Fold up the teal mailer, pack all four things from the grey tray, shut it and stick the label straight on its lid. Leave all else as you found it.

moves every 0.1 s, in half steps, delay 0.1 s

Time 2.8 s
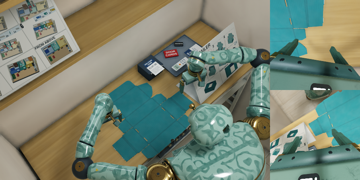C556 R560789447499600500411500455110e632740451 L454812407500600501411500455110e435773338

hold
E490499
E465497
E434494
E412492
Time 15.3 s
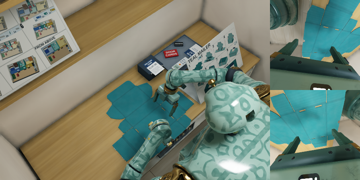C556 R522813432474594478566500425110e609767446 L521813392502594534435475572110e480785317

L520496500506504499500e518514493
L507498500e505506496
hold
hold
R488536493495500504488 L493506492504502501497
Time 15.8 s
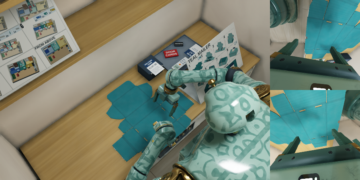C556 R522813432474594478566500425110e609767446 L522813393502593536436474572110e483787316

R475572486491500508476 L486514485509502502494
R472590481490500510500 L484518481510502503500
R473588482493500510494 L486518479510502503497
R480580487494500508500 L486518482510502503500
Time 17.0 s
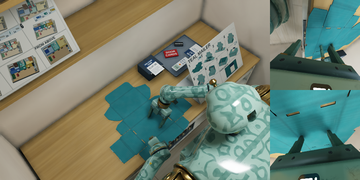C556 R510839424466589470567500425080e601780433 L513824382499584554441456568089e476783290

hold
hold
hold
hold
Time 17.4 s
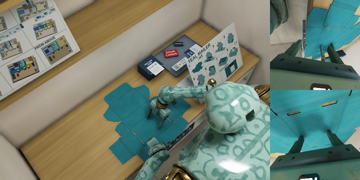C556 R510839424466589470567501425080e600780433 L513823383499585553440457568089e476784292

L500500497500500500491
R501504498 L495506494504500501500
R498508496 L490512487509502502500
R486508482 L486516482510502503500
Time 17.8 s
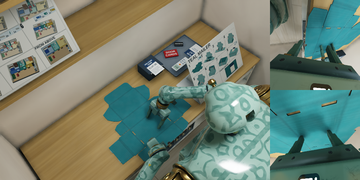C556 R510839424465589470567501425080e600780433 L513824382499584555441455567080e476782289

R470508463 L486518482508502503500
R459508452 L486518482508502503500
R458508449 L484516481510502503500
R458508449 L484516481510502503500
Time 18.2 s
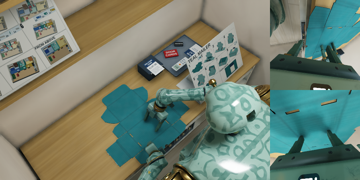C556 R504839417466589470566501425080e594781430 L510828378498580560443450565080e475780281

R460508450 L485516484510502503500
R460508450 L485516484509502502500
R463508452 L485516484509502502500
R474508468
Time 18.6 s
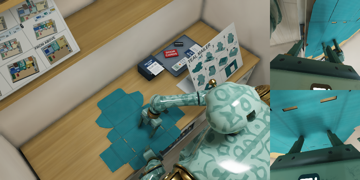C556 R496839408466589470567501425080e586782425 L507831375498575566445444562080e474776275

L495504496502500501500
hold
R500508497
hold
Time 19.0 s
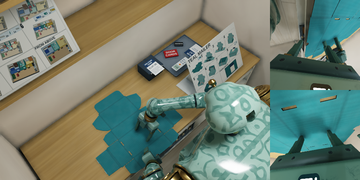C556 R494839405466589470567501425080e585782424 L506832374497574567446443561080e474776275

hold
R501514498 L491516516500504500520
R501520498 L481530528500508500500
L478530529
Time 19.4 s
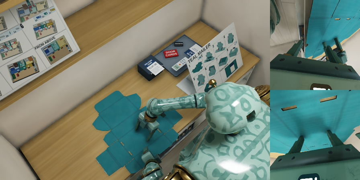C556 R494839405465589470567501425080e585782424 L505835377499574567447443563100e473777277

L482520521
R503520500 L486498515
L488476513
L486460515495500496500
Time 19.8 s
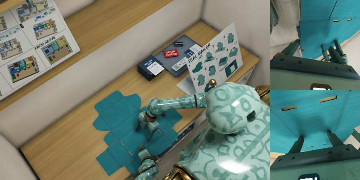C556 R494839405465589470567501425080e585782424 L502835380500575566447444564100e472776280

L484452518490500493500
L474452531481498488500
L466462539474496485500
L465478544471494486500
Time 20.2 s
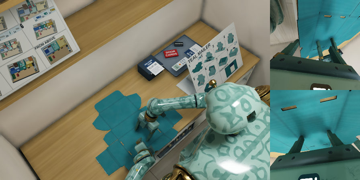C556 R494839405465589470566501425080e585782424 L498827384506583556443457570101e464772289

L463496542471496488500
L464518541472496487500
L467536538470498483500
L477546528469498482500
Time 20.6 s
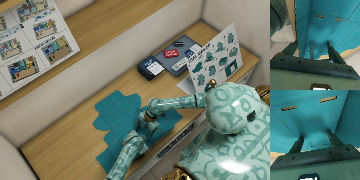C556 R494839405465589470566501425080e585782424 L492829392515592537438480576100e461769304

L485550516469498482500
L492554507470498483500
L496554502475500486500
L497536500486500492500
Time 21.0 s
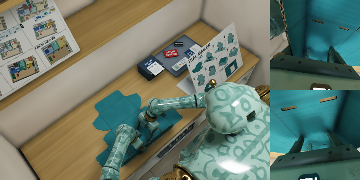C556 R494839405465589470566501425080e585782424 L490839394527595517436504577099e463770315

hold
hold
R522480511506512492483 L500524497
R542442524511528486460 L501526496
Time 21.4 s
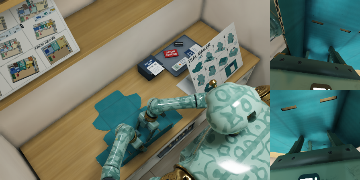C556 R496839406466590472564500423063e586782425 L490840394527595518436504577099e463770315

R553416532512548484475 L501528496492500497500
R563422530510564480474
R568434523508574479500 L501526496
R568444519507578480487e524494515
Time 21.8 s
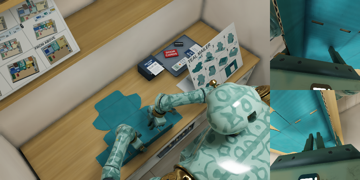C556 R511821411471596495520501402000e595779433 L491840394526595519436502577099e463770315

R567458510505580484500
R566472502505582486500
R563486492506582489500
R564496485504582491500
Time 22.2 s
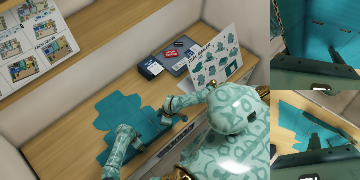C556 R525816410482597513462505408000e598780433 L491840394526595519436502577099e463770315

R564506481506582492500
R562516481504578491500e499498502
R546548492498558489500e506498502
R527580508492536487500 L501526496
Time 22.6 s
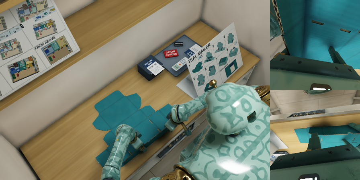C556 R535820407494598520426509433000e599780433 L491840394526595519436502577099e463770315

R498578526490516490500
R470554540488504496500e504512485
R450528547488498503500e490504493
R438510543488498509500
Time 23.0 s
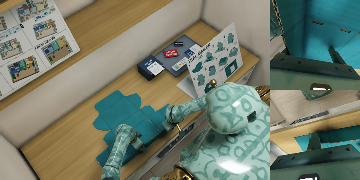C556 R532832413499599512422507438000e600783430 L490840394526595519436502577099e463770315

R426502522486498512500
R418500493479498514500
R424500465474498518500
R437498448470500520500
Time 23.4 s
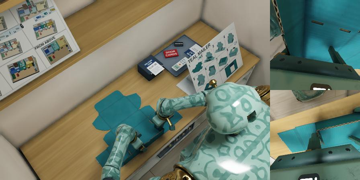C556 R516833413489599498423490437000e593782428 L490840394526595519436502577099e463770315

R467500440475500516500
R494500445483500510500
R502500467
hold
